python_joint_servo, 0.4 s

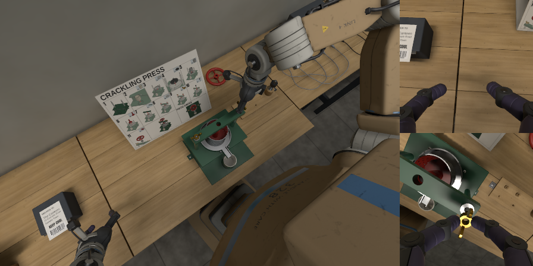R joints 133 27 -117 114 -69 32 -117, 352 -217 276, -1 0 -100, 35 -94 -1, 13, tips 0 -16 146, 0 13 147. L joints 124 71 -122 134 -65 -18 -126, 393 370 200, 50 -4 -87, -7 -100 0, 52, tips 0 35 146, 0 -34 147. Torso joints 512. Base. Camera 232 109 855, 24 -24 -94, -69 -73 1
right.servo_j([2.324, 0.479, -2.042, 1.991, -1.210, 0.551, -2.039])
right.gripper.move(0.013)
right.move_thumb(0.000, -0.016, 0.146)
right.move_index(0.000, 0.013, 0.147)
left.servo_j([2.161, 1.235, -2.138, 2.333, -1.133, -0.319, -2.193])
left.gripper.move(0.052)
left.move_thumb(0.000, 0.035, 0.146)
left.move_index(0.000, -0.034, 0.147)
torso.move(0.512)
base.move(0.000, 0.000, 0.000)

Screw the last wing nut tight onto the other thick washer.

right.servo_j([2.315, 0.486, -2.047, 1.997, -1.207, 0.537, -2.039])
right.gripper.move(0.000)
right.move_thumb(0.000, -0.011, 0.145)
right.move_index(0.000, 0.006, 0.144)
left.gripper.move(0.053)
left.move_index(0.000, -0.035, 0.147)
